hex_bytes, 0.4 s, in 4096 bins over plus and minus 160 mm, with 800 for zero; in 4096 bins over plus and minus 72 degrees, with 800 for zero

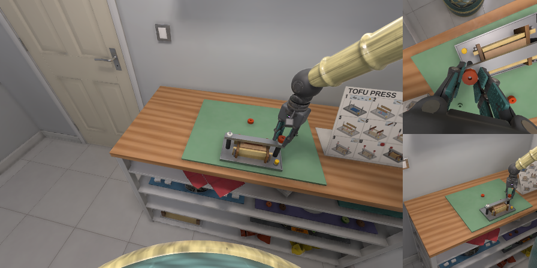R 319 504 498, 0 100 0, -64 0 77, 29. Base. Camera 640, 0 70 72, 100 0 0

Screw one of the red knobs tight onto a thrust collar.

8048018047F8807D90C48800800800
